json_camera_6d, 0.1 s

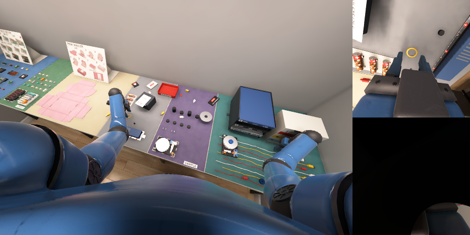R 690 220 793, 0 53 85, 84 46 -28, 26. L -391 -34 941, 0 53 85, -19 83 -52, 46. Base. Camera 821, 0 -53 -85
{"right": {"position": [0.690, 0.220, 0.793], "rotation": [0.542, -0.712, 0.446, 0.840, 0.462, -0.283], "gripper": 0.026}, "left": {"position": [-0.391, -0.034, 0.941], "rotation": [0.983, 0.159, -0.095, -0.186, 0.835, -0.518], "gripper": 0.046}, "base": [0.000, 0.000, 0.000]}

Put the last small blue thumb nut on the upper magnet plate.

{"right": {"position": [0.689, 0.220, 0.793], "rotation": [0.542, -0.712, 0.446, 0.840, 0.462, -0.283], "gripper": 0.026}, "left": {"position": [-0.392, -0.034, 0.942], "rotation": [0.983, 0.159, -0.096, -0.186, 0.835, -0.518], "gripper": 0.046}, "base": [0.000, 0.000, 0.000]}
